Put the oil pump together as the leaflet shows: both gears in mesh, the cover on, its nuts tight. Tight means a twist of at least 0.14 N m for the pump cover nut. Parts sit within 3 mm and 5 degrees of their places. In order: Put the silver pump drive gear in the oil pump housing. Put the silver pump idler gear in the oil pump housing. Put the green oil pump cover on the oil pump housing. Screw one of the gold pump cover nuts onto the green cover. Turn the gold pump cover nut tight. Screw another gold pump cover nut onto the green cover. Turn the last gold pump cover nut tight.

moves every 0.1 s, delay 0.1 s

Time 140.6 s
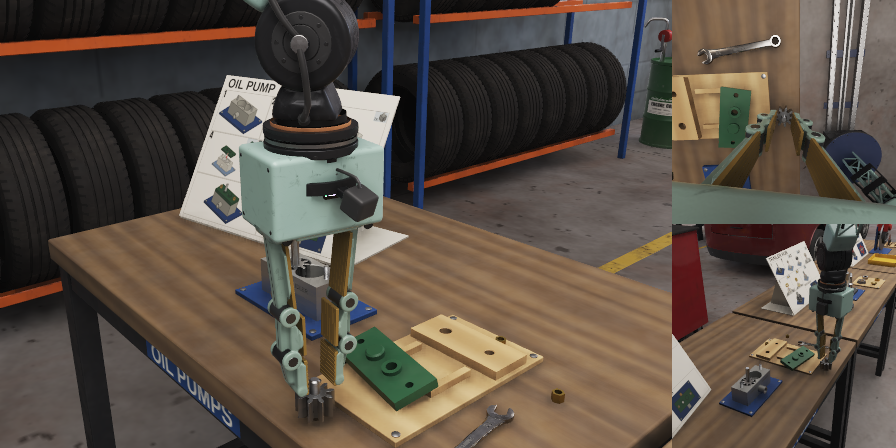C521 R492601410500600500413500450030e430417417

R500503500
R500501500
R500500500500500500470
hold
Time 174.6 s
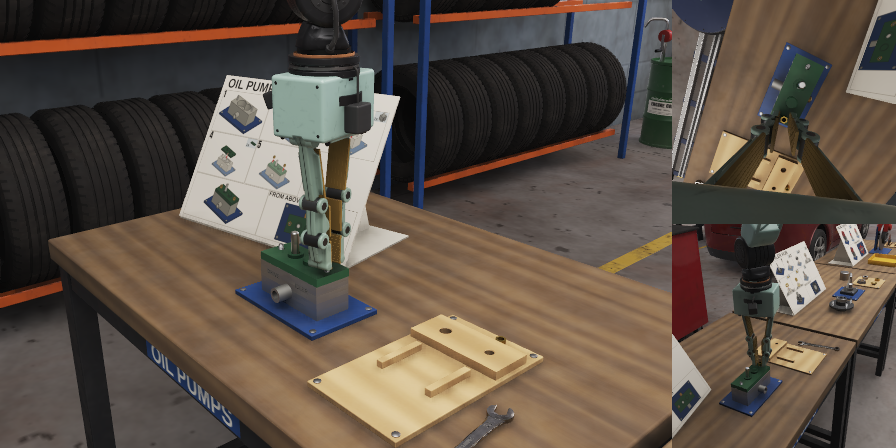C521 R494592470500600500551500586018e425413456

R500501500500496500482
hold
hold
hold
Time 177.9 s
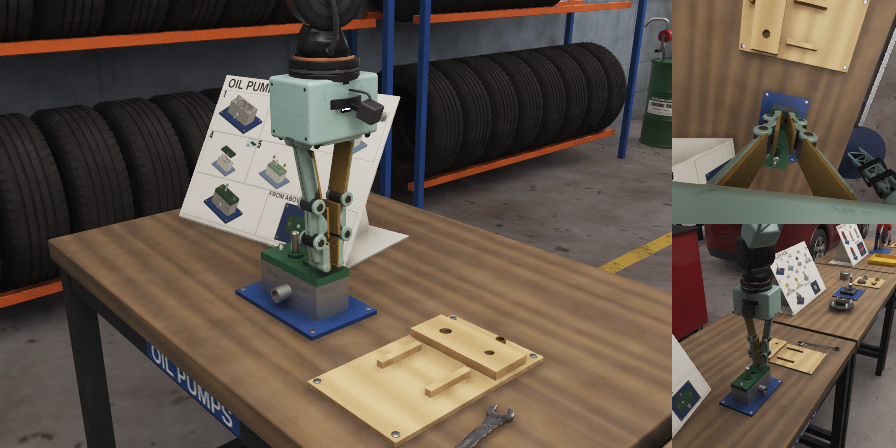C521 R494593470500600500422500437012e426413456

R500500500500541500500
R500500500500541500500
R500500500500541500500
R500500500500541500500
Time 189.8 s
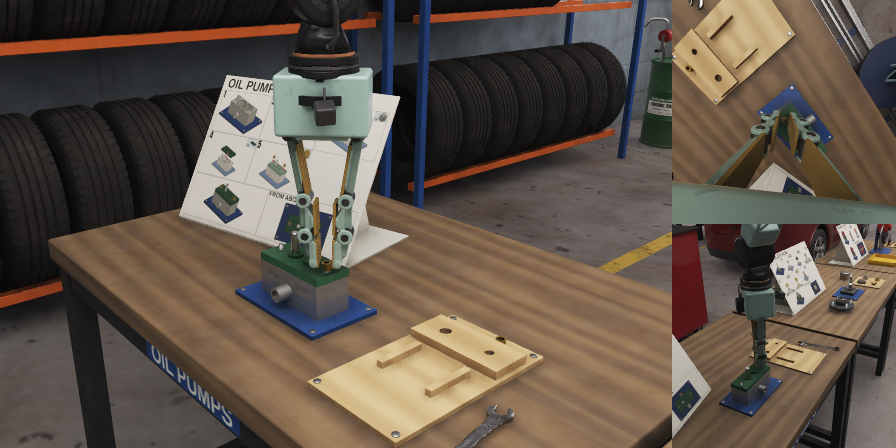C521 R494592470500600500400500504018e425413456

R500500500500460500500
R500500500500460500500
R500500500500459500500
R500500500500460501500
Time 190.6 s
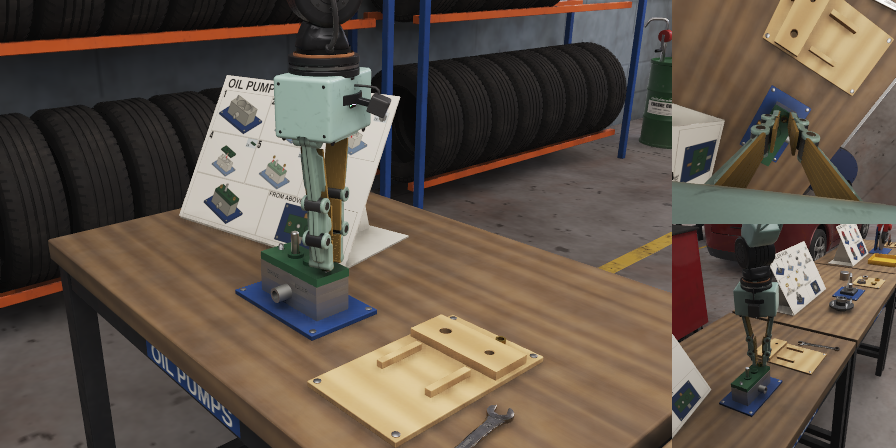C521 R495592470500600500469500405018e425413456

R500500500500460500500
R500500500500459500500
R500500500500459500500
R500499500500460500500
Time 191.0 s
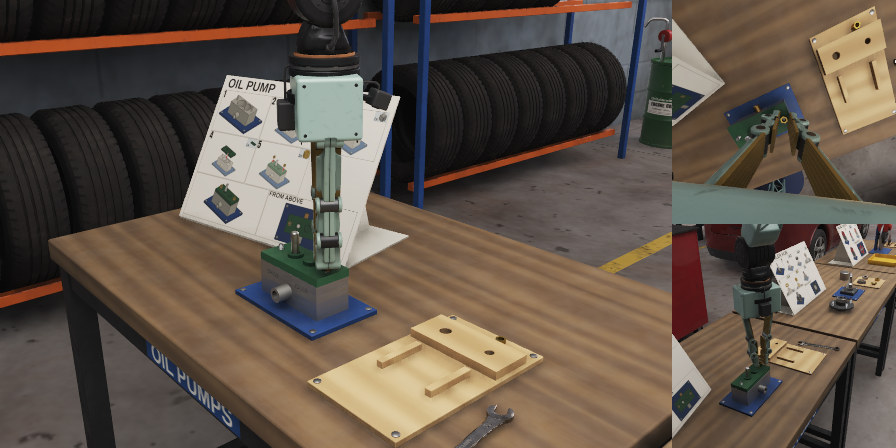C521 R494592470500600500528500404018e425413456

R500500500500460500500
R500500500500460500500
R500500500500459500500
R500500500500459500500
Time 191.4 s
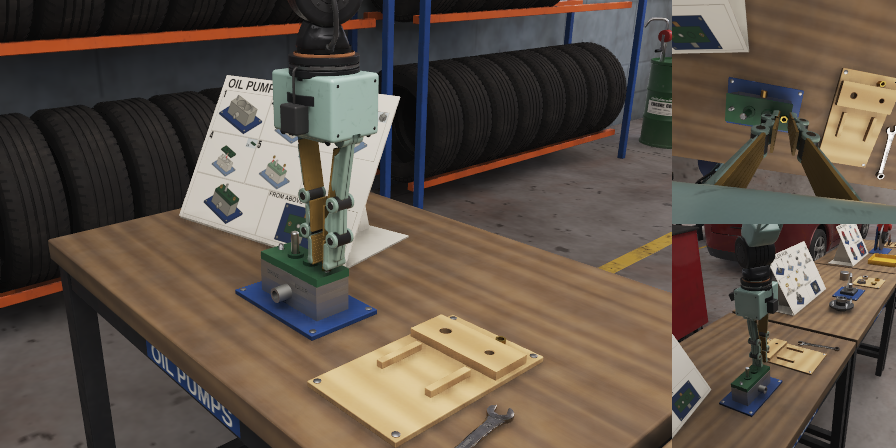C521 R494592470500600500578500437018e425413456

R500500500500460500500
R500500500500460500500
R500500500500460500500
R500500500500459500500
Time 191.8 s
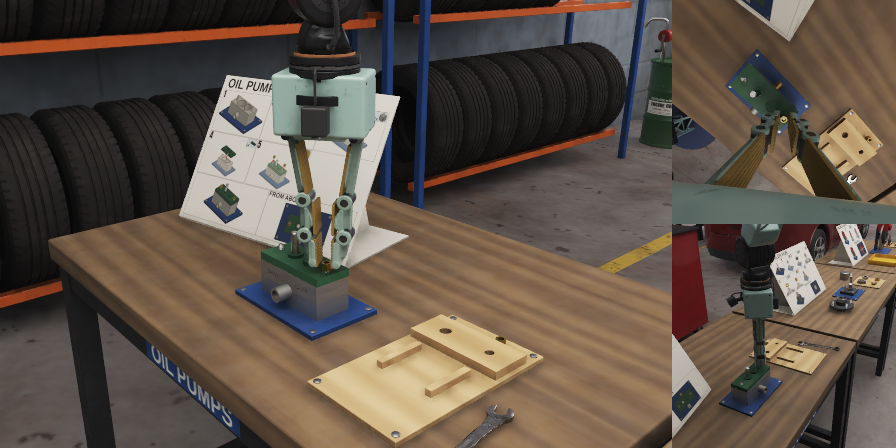C521 R494592470500600500599500485018e425413456

R500500500500459500500
R500500500500460500500
R500500500500459500500
R500500500500459500500
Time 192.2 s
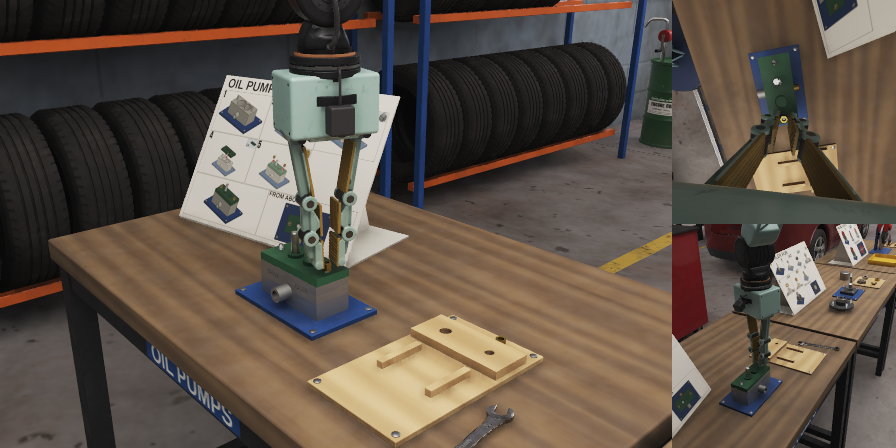C521 R494592470500600500586500551018e425413456

R500501500500463500500
R500503500500472500500
R500503500500482500500
R500502500500491500500
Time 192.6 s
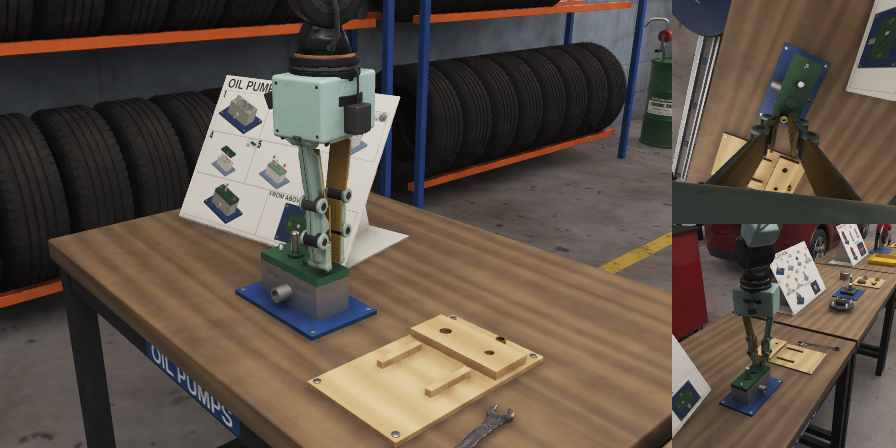C521 R494592470500600500555500584018e426413456

R500501500500497500482
hold
hold
hold
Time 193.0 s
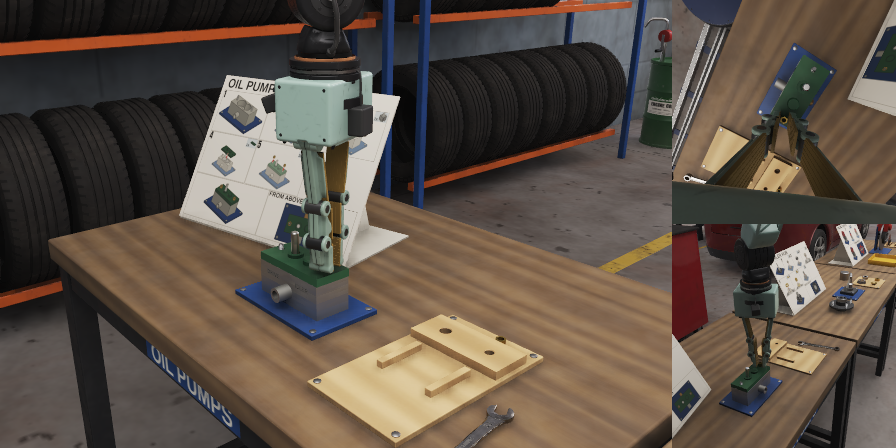C521 R494593470500600500547501588013e426414456

hold
hold
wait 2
R500500500500515499500
R500500500500531499500
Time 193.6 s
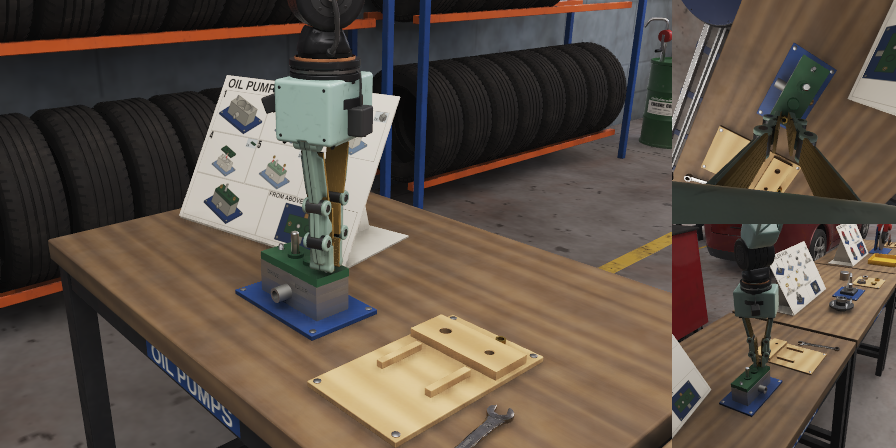C521 R494593470500600500549500587012e426414456

R500500500500539500500
R500500500501541501500
R500500500501542500500
R500500500500541499500
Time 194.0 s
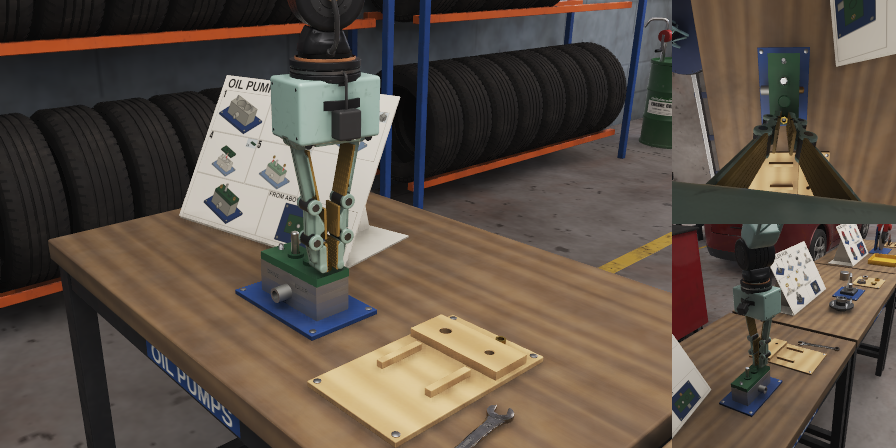C521 R494593470500600501593500538012e426414456

R500500500499540500500
R500500500500541500500
R500500500501542500500
R500500500500541500500
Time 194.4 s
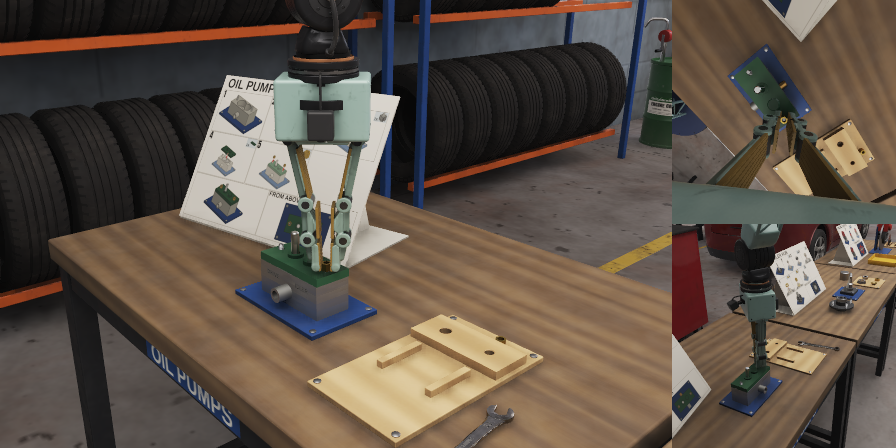C521 R494593470500600500599500485012e426413456

R501500500500541501500
R501500500500541500500
R500500500501541499500
R500500500500541499500
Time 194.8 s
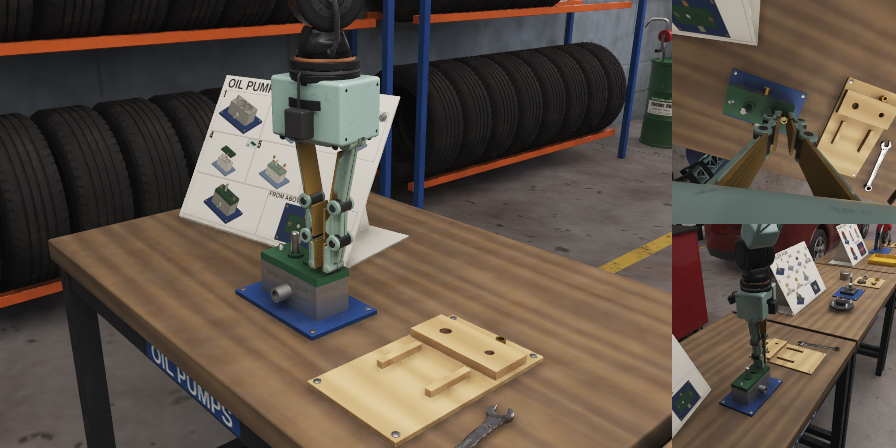C521 R494593470500600500572500431012e426414456

R501500500500541500500
R501500500500541501500
R501500500500541500500
R500500500500541500500
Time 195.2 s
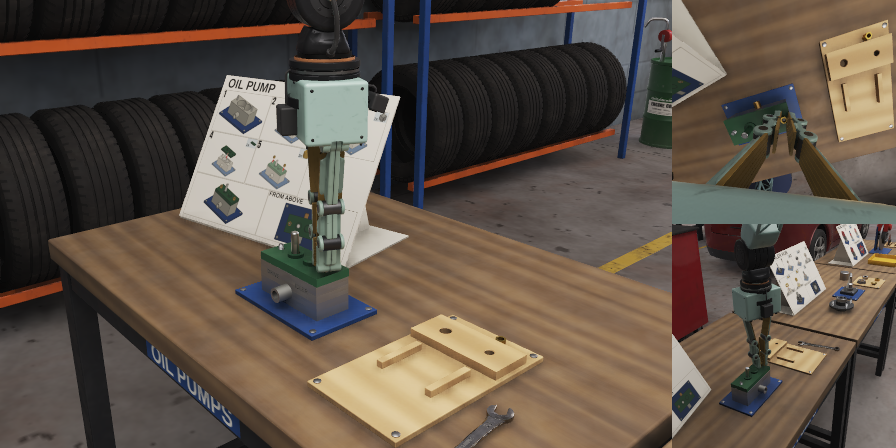C521 R494593470500600500519500402012e426414456

R500500500500541499500
R500500500500542499500
R501500500500542500500
R501500500501541500500
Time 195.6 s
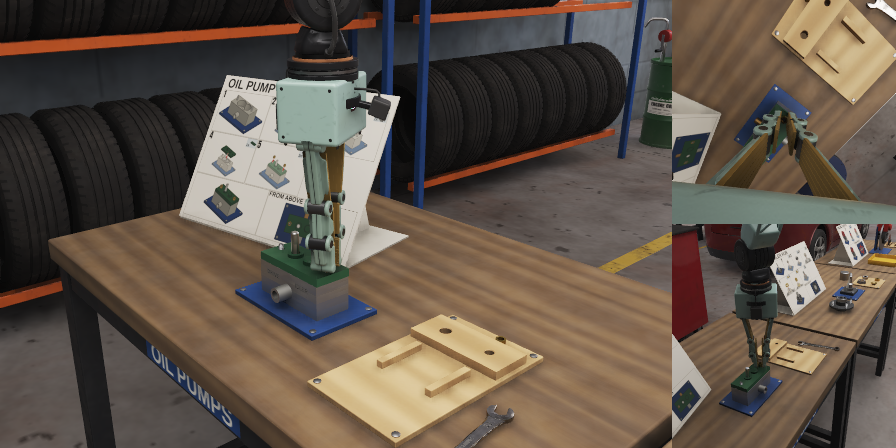C521 R494593470501600499458500409012e426413456

R500500500501541500500
R500500500500541499500
R501500500500541500500
R500500500500541500500
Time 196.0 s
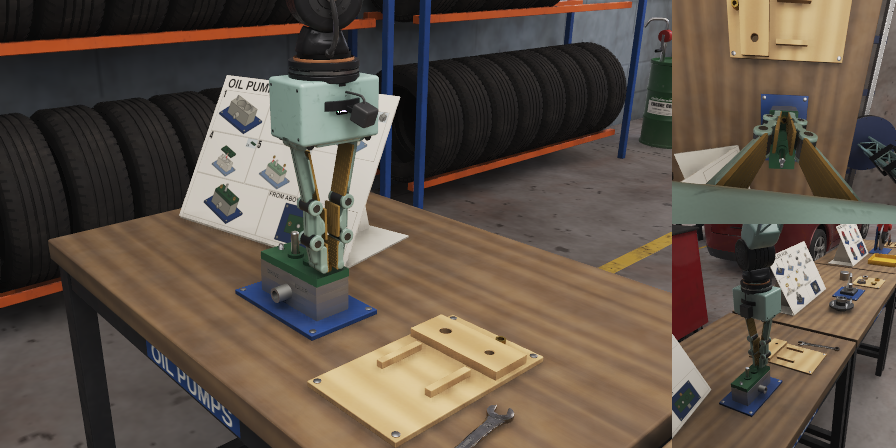C521 R494593470500600500414500450012e426414456

R500500500500541500500
R500500500500541500500
R500500500500542500500
R500500500500542500500
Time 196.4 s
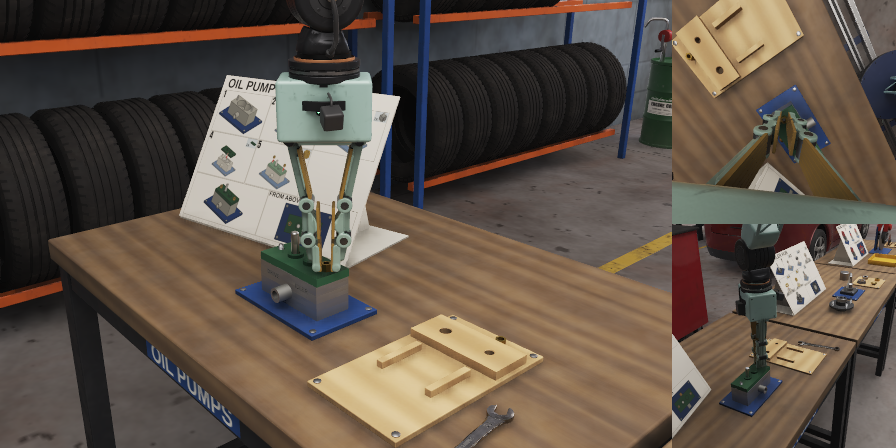C521 R494593470500600500401500517012e426414456

R500500500500541500500
R500500500500540500500
R500500500500539500500
R500500500500534500500
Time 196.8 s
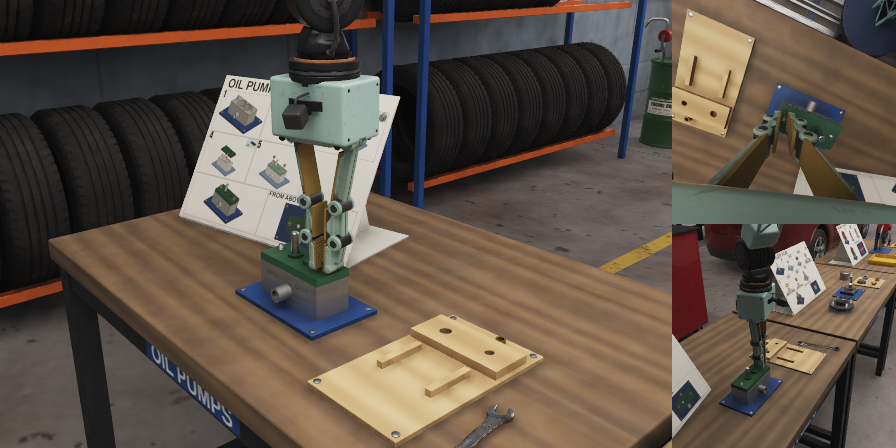C521 R494593470500600500424500564012e426414456

R500500500500524500500
R500500500500514500510
R500500500500506500506
hold
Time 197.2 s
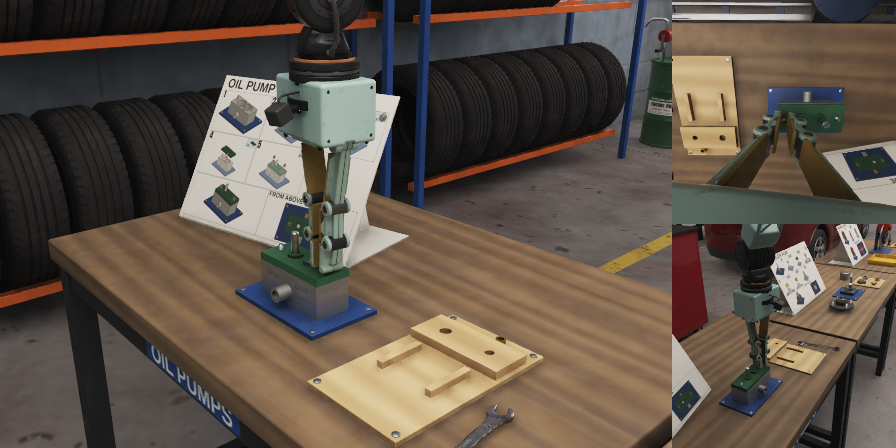C521 R494593470500600500448500585013e426414456

hold
hold
hold
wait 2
R500498500500494500500
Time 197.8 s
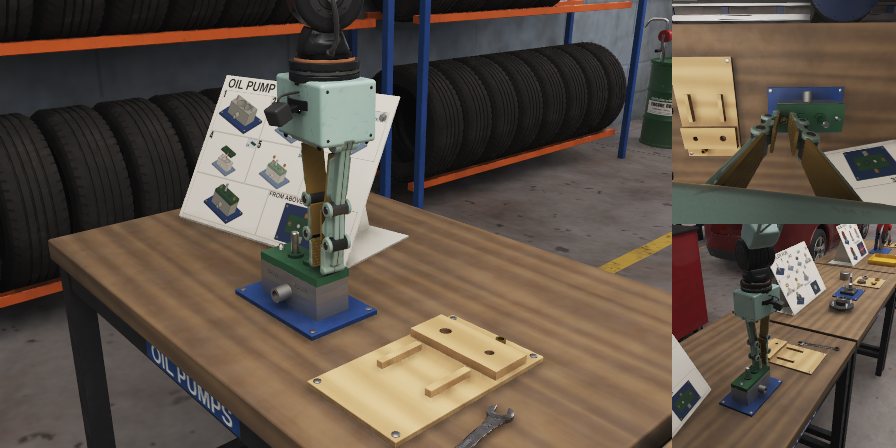C521 R494593470500600500448500585018e426414456

R500496500500485500500
R500496500500473500500
R500497500500464500500
R500499500500459500500
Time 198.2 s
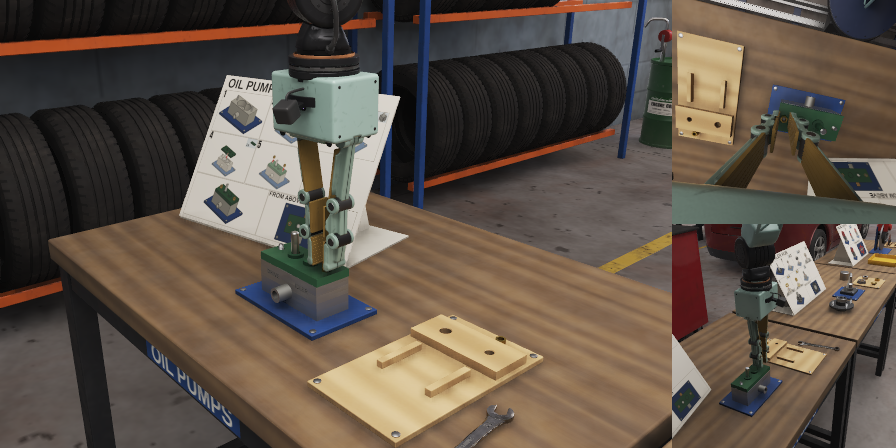C521 R494592470500600500426500567018e425413456

R500499500500459500500
R500500500500459500500
R500500500500459500500
R500500500500460500500
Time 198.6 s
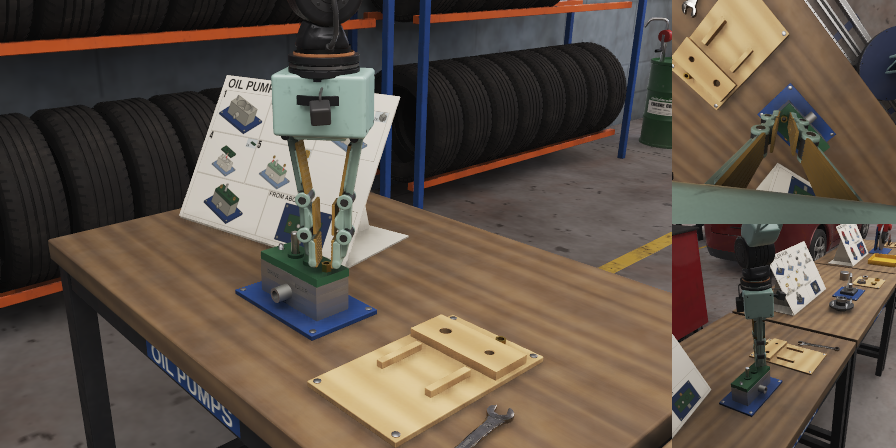C521 R494592470500600500401500511018e425413456

R500500500500460500500
R500500500500459500500
R500500500500459500500
R500500500500460500500
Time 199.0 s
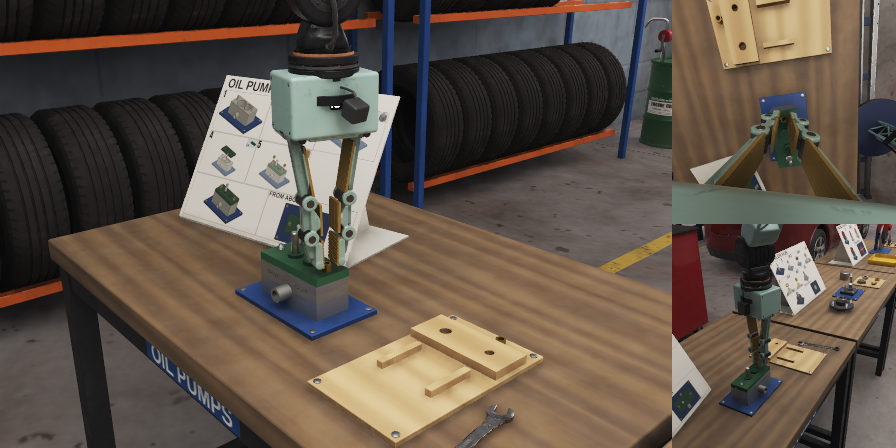C521 R494592470500600500412500453018e425413456

R500500500500460500500
R500500500500460500500
R500500500500459500500
R500500500500459500500
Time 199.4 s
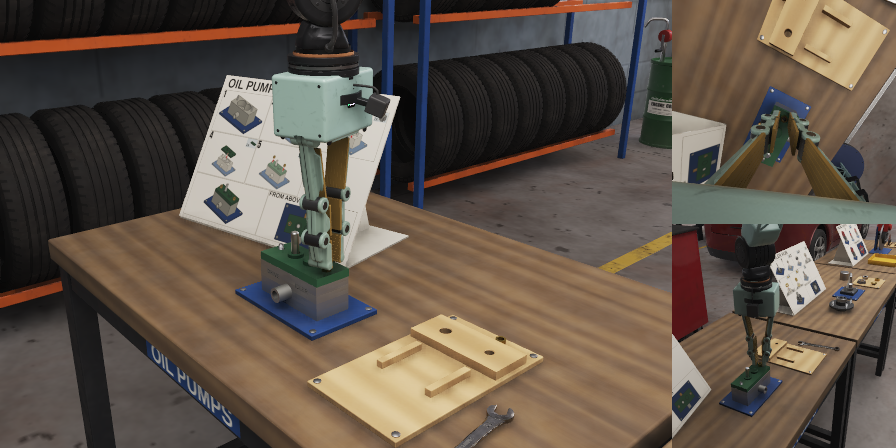C521 R494592470500600500461500408018e425413456

R500500500500459500500
R500500500500460500500
R500500500500460500500
R500500500499460500500
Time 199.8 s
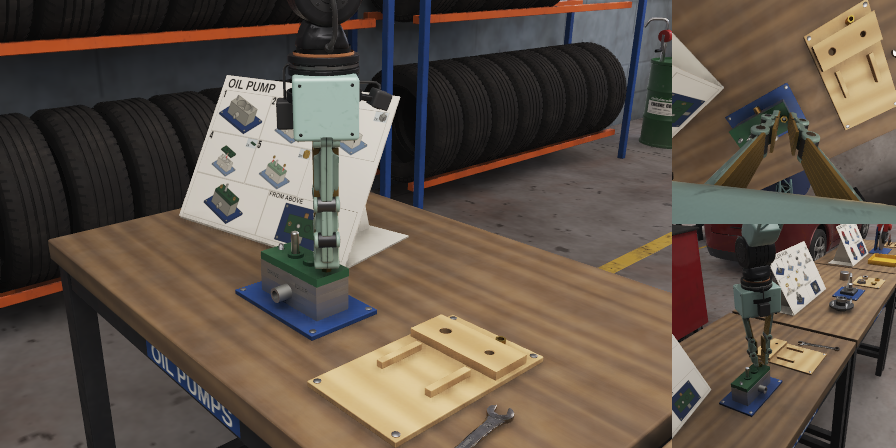C521 R494592470500600500513500401018e425413456

R500500500499459500500
R500500500500459500500
R500500500500460500500
R500500500500460500500
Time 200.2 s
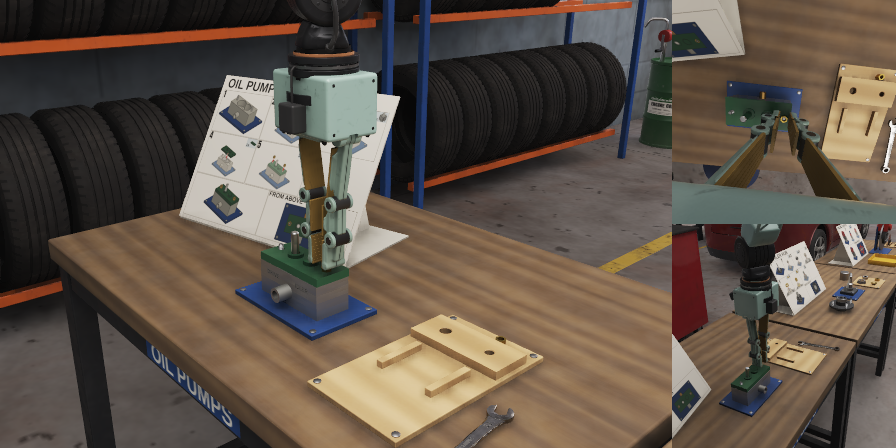C521 R494592470500600500573500431018e425413456

R500500500500460500500
R500500500500459500500
R500500500500459500500
R500500500500460500500
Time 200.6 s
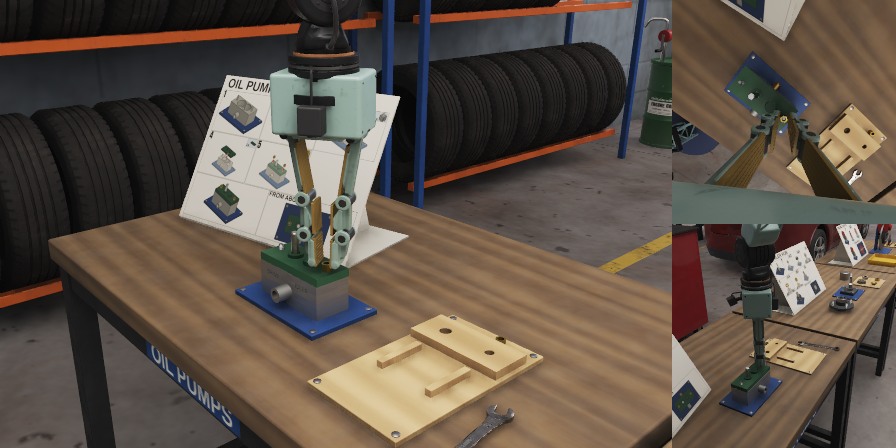C521 R494592470500600500598500478018e425413456

R500500500500460500500
R500500500500459500500
R500500500500460500500
R500500500500460500500
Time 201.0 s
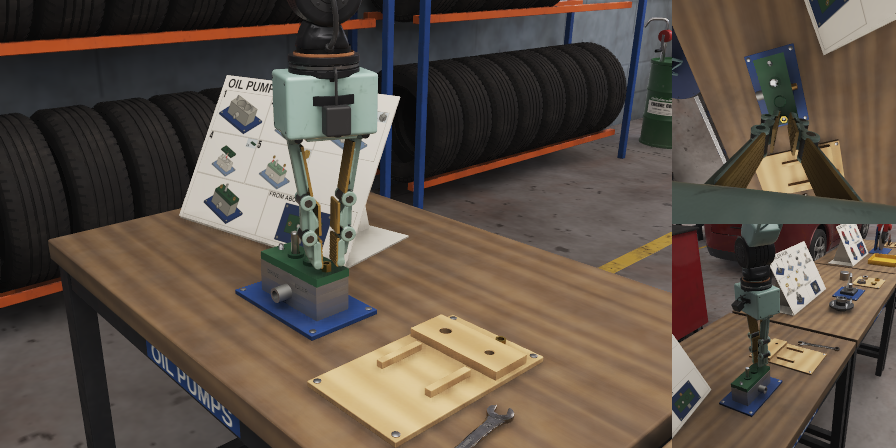C521 R494592470500600500593500538018e425413456

R500501500500459500500
R500501500500463500500
R501502500500472500500
R500503500500482500500
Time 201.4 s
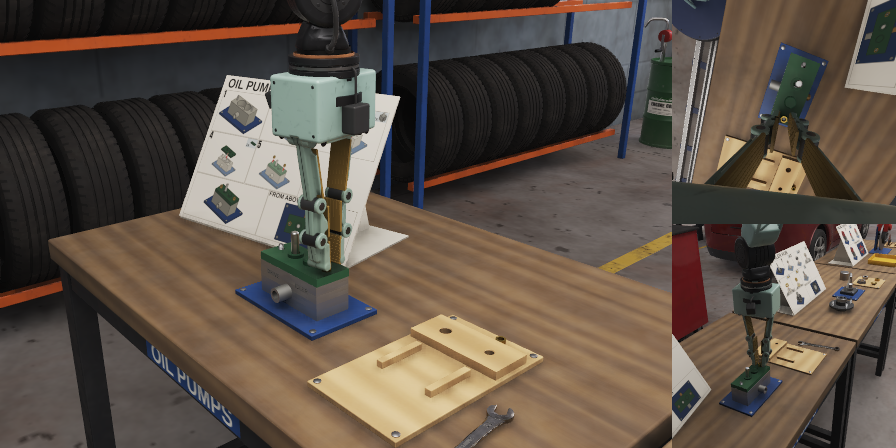C521 R494592470500600500558500581018e425413456

R500503500500491500500
R500502500500497500482
hold
R500500500500500500500
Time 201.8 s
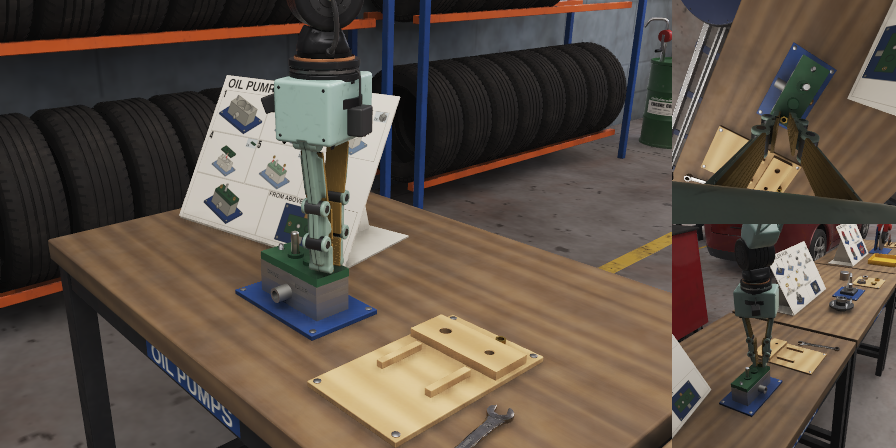C521 R494593470500600500547500588013e426414456

hold
hold
hold
R500500500500516500500
R500500500500533500500
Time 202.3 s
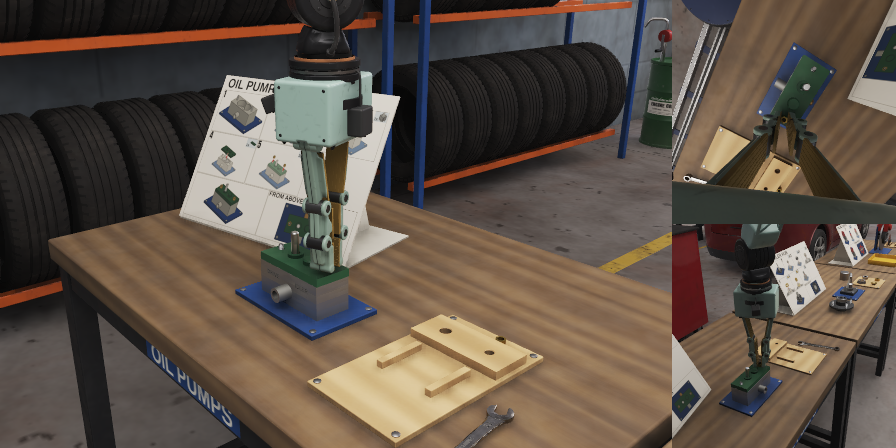C521 R494593470500600500549500587012e426414456

R500500500500540500500
R500500500500540500500
R500500500500541500500
R500500500500541500500
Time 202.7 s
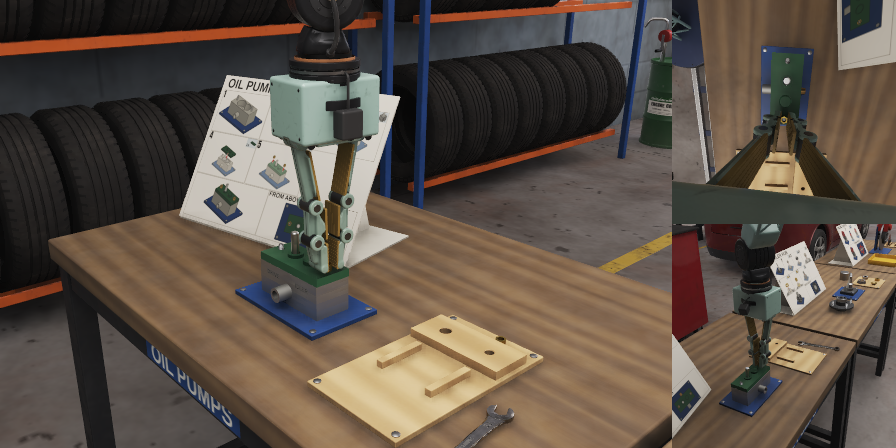C521 R494593470500600500589500545012e426414456

R500500500500541500500
R500500500500542500500
R500500500500541500500
R500500500500541500500
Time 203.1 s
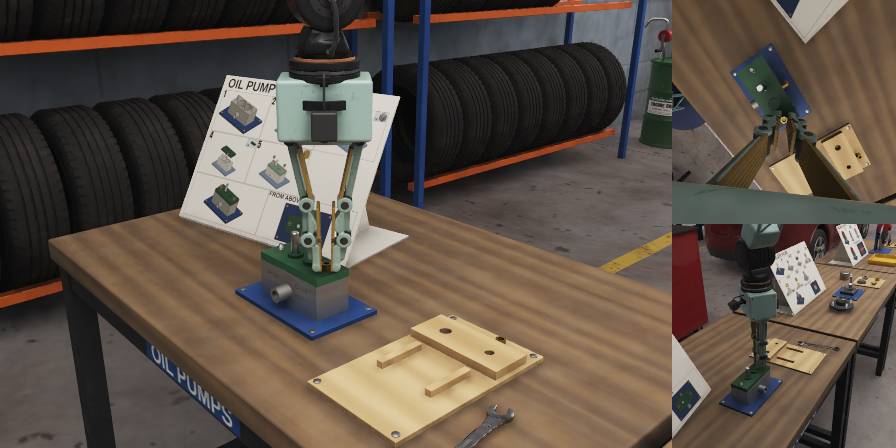C521 R494593470500600500600500492012e426414456

R500500500500541500500
R500500500500542500500
R501500500500541500500
R501500500500541500500
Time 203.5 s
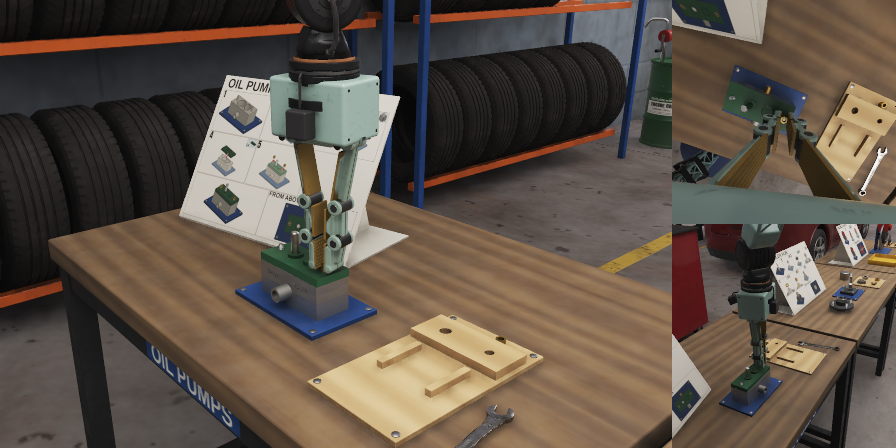C521 R494593470500600500571500430012e426414456

R501500500500541500500
R501500500500541500500
R501500500500542500500
R501500500500542500500
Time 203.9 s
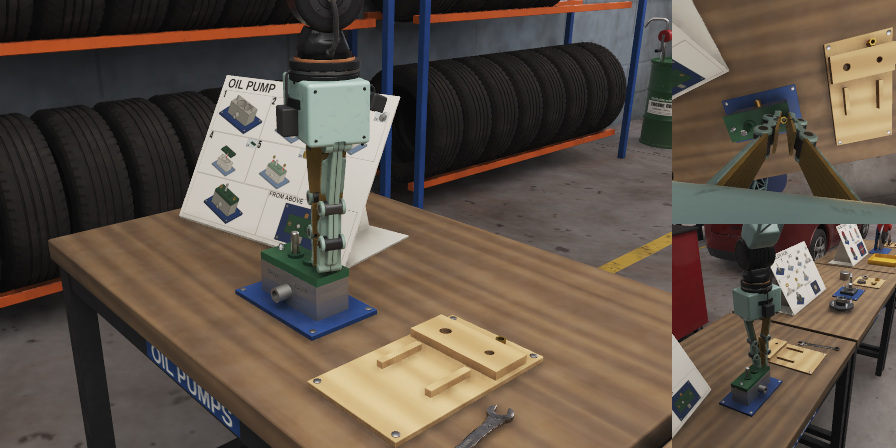C521 R494593470500600500525500403012e426414456

R501500500500541500500
R501500500500541500500
R501500500500541500500
R501500500500541500500
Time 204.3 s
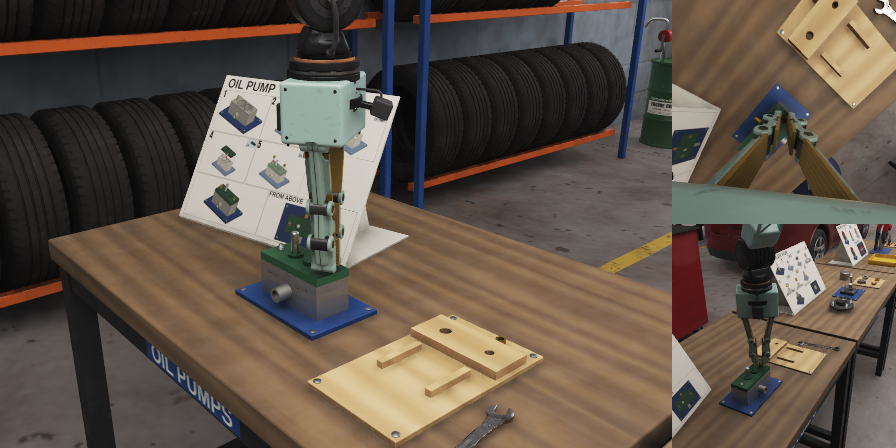C521 R494593470500600500457500410012e426414456

R501500500500541500500
R501500500500541500500
R501500500500542500500
R500500500499542500500
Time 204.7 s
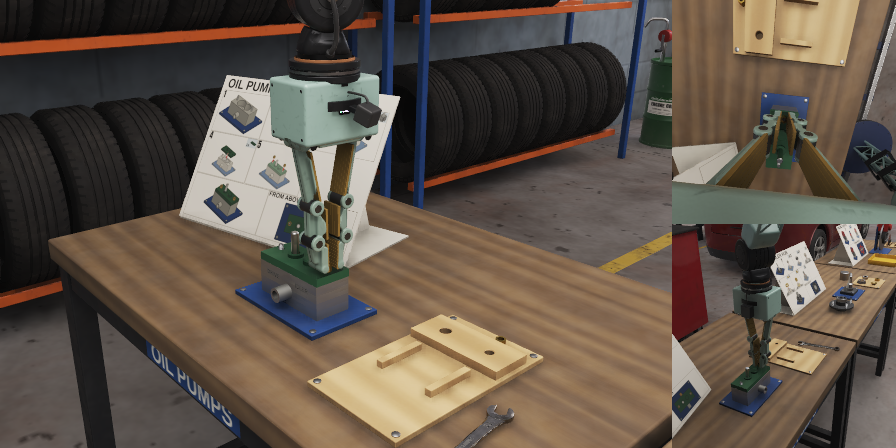C521 R494593470500600500417500444012e426414456

R500500500499541500500
R500500500500540500500
R500500500501539499500
R500500500500535499500
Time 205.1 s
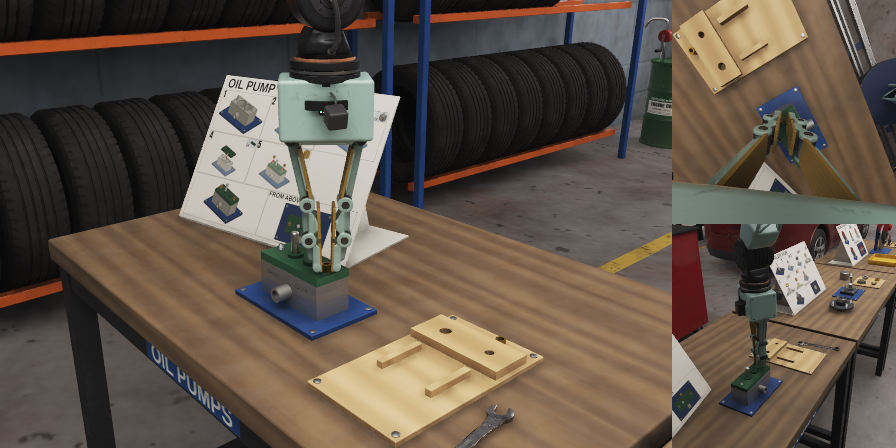C521 R494593470500600500400500510012e426414456

R500500500499529500500
R500500500500524500500
R500500500501520500500
R500500500501516500500
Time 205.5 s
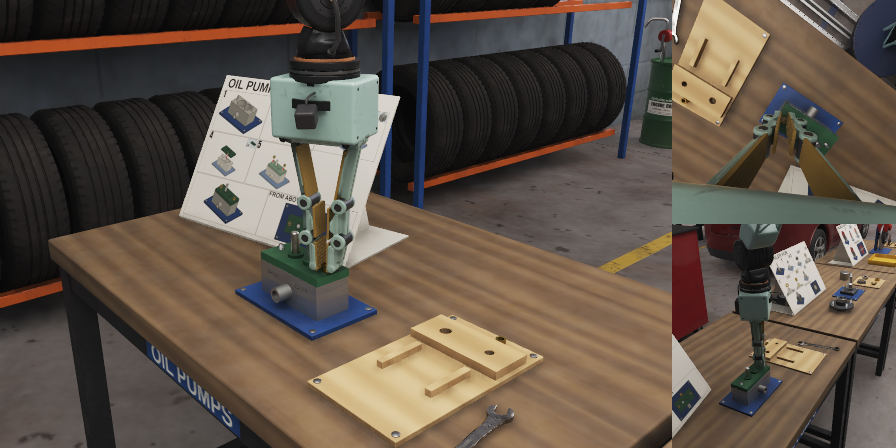C521 R494593470500600499411500545012e426414457

R500500500500513500500
R500500500500508500500
R500500500500504500500
hold
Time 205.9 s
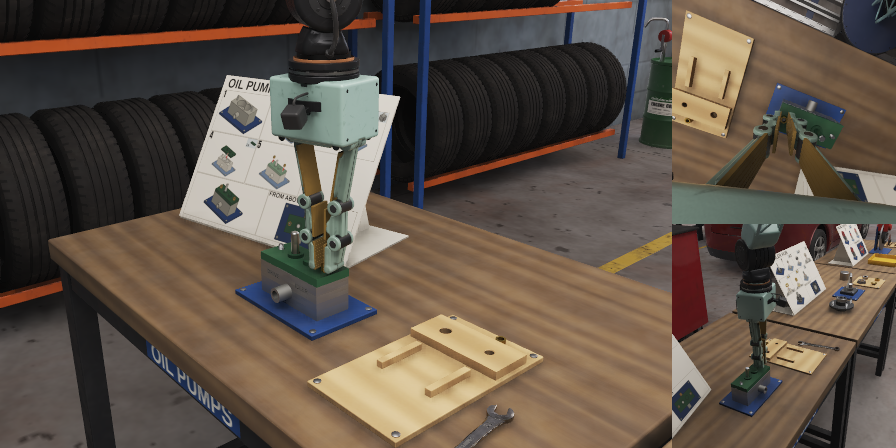C521 R494593470500600500420500560012e426414456

hold
R500500500500501499510
R500500500500501499508
hold
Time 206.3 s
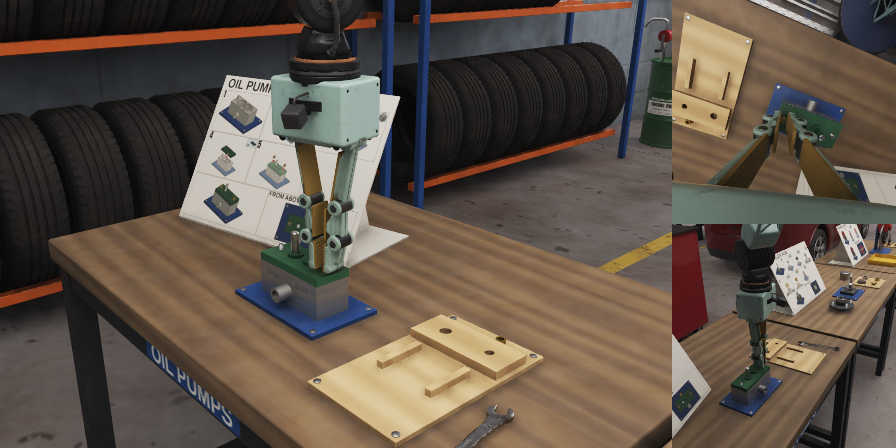C521 R494593470500600500421500561012e426414456

hold
hold
hold
R502493499500498500500
R505487498500495500506
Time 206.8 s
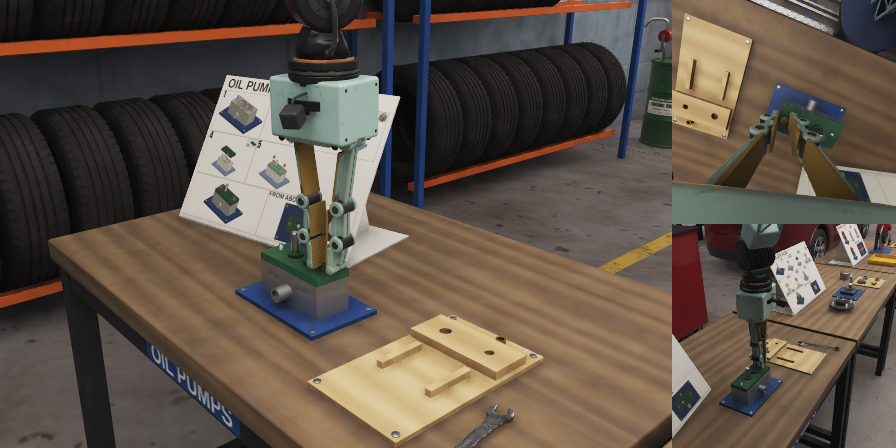C521 R494593470500600500421500562021e425413456

R515488494500485500500
R525495490500474501500
R528500488500467501500
R527501488500465500500
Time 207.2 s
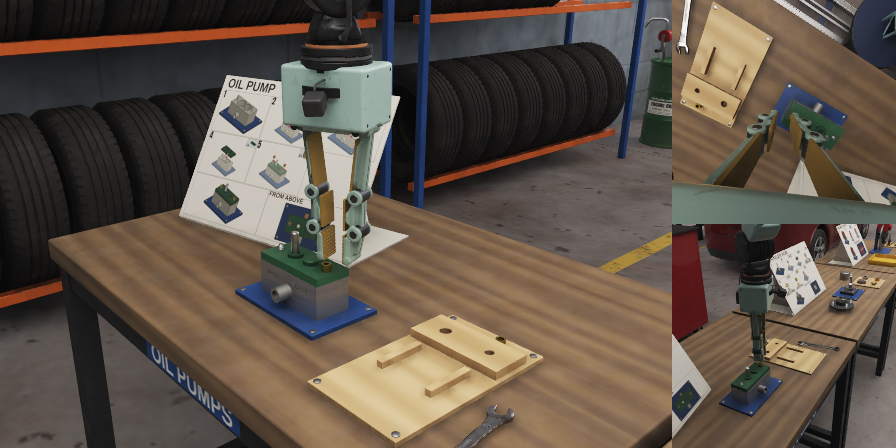C521 R500589468500600500410500544027e426414454

R525502490500465499500
R525505490500464499500
R523503490500464499500
R522503490500465499500
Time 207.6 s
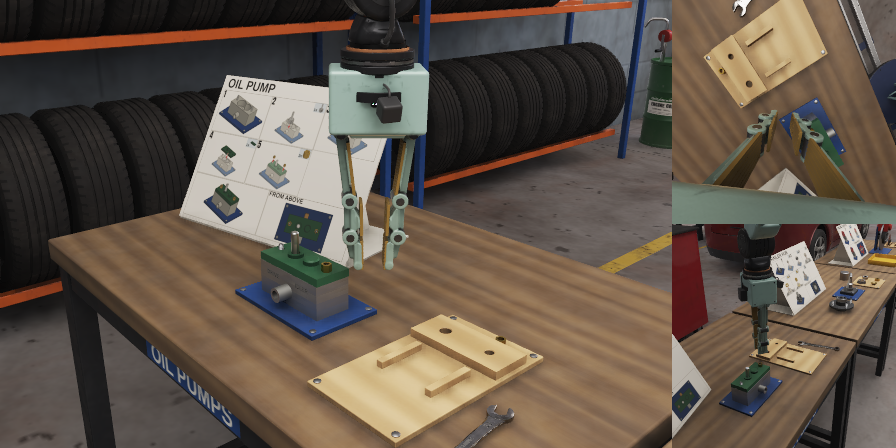C521 R511590464499600500400499492027e432420451

R522504491500465499500
R521504492500464499500
R521504492500464499500
R521503491500464498500
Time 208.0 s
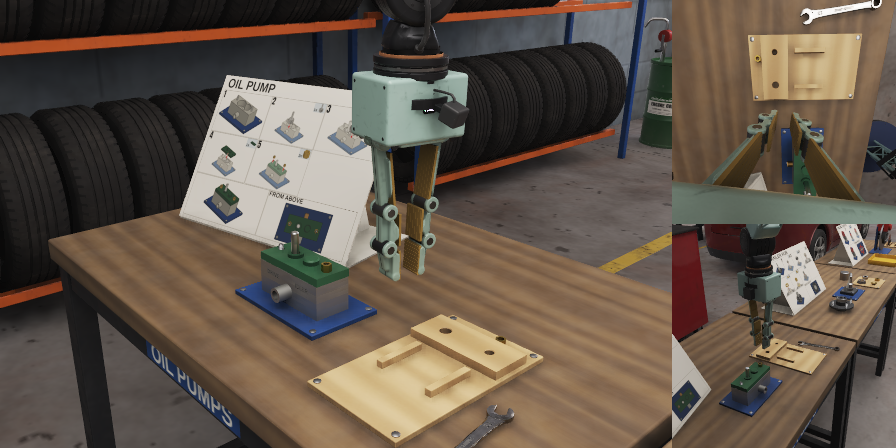C521 R522591459499600500422499437027e438427448

R521503491500464498500
R521504491500464499500
R522504492500465499500
R522504491500465499500
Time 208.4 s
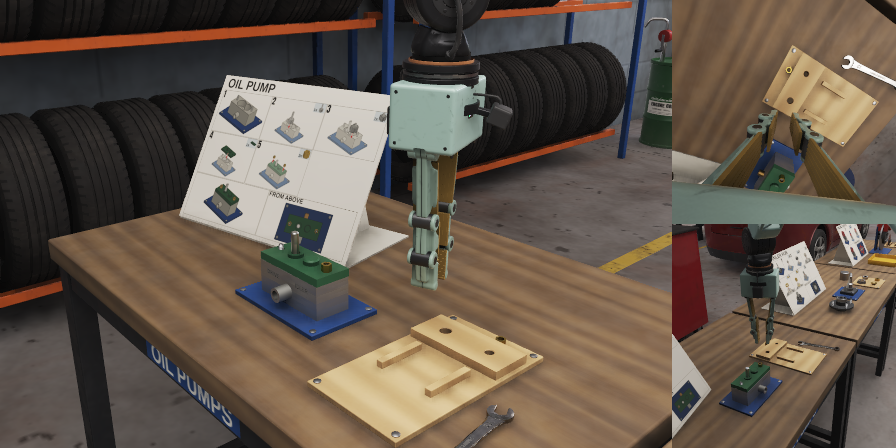C521 R530593456499600500459500409027e441431446

R522504491500464499500
R523505490500464499500
R524507490500465498500
R525508490500466498500
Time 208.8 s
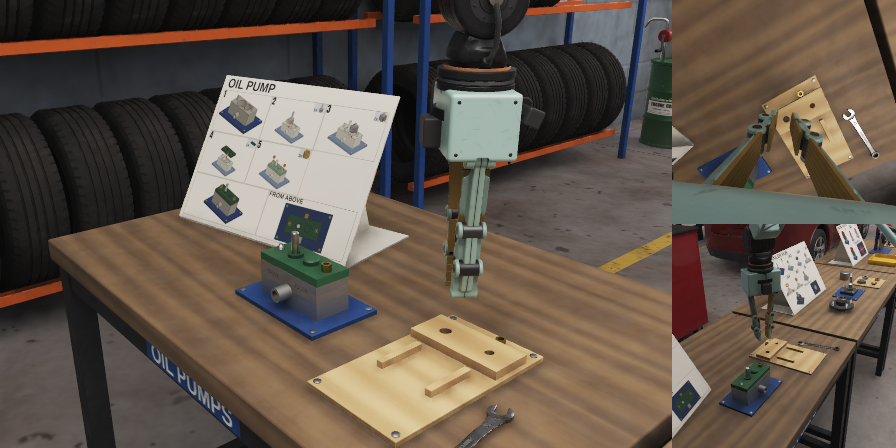C521 R540595452499600500518500402027e447441443

R523509491500470499500
R521510492500475499500
R517512493500481498500
R512512495500486498500
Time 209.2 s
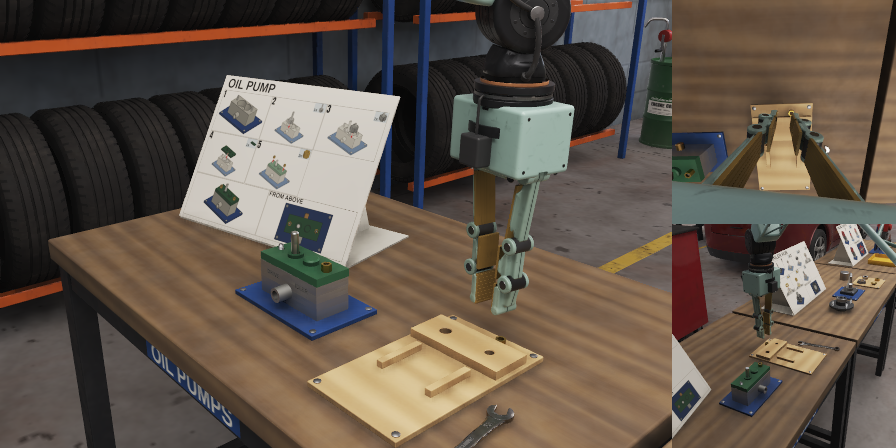C521 R550598448499600500557501418027e452451441

R507512497
R503509499500498499500
R500504500
R500502500
